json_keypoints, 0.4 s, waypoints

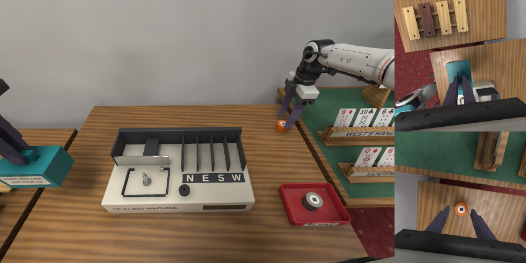R 586 -449 56, 0 1 -100, -98 17 0, 64. L 430 302 227, 0 0 -100, 99 -17 0, 13. Base. Head -11 47. Camera 148 -15 529, 67 -13 -73, -19 -98 0
{"right": {"points": [585.4, -449.3, 176.2, 627.0, -456.0, 56.3, 544.1, -441.4, 56.2]}, "left": {"points": [429.7, 302.1, 346.8, 446.2, 299.7, 226.9, 413.9, 305.3, 226.8]}, "base": [0.0, 0.0, 0.000], "head": [-0.190, 0.819]}

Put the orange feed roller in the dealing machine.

{"right": {"points": [580.9, -450.1, 139.9, 622.6, -456.8, 20.0, 539.8, -442.4, 19.8]}, "left": {"points": [429.8, 302.1, 347.1, 439.9, 300.7, 227.1, 420.2, 304.1, 227.1]}, "head": [-0.192, 0.819]}
